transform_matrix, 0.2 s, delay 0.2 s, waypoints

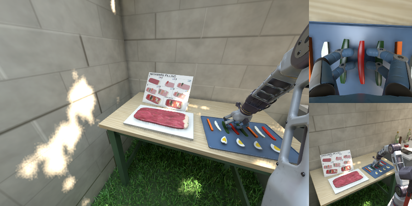R 851 -349 17, 36 -7 -93, -20 -98 -1, 25, tips 18 -21 131, 18 20 130, -18 20 130, -18 -20 130. Base. Camera 333 186 460, 89 -4 -46, -4 -100 0
matrix: 0.910 -0.202 0.361 0.851 -0.191 -0.979 -0.067 -0.349 0.367 -0.008 -0.930 0.017; gripper: 0.025; thumb: 0.018 -0.021 0.131; index: 0.018 0.020 0.130; middle: -0.018 0.020 0.130; ring: -0.018 -0.020 0.130
base: 0.000 0.000 0.000

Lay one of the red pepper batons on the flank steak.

matrix: 0.910 -0.202 0.361 0.851 -0.191 -0.979 -0.066 -0.349 0.367 -0.009 -0.930 0.011; gripper: 0.026; thumb: 0.018 -0.020 0.130; index: 0.018 0.021 0.131; middle: -0.018 0.021 0.131; ring: -0.018 -0.021 0.131
base: 0.000 0.000 0.001
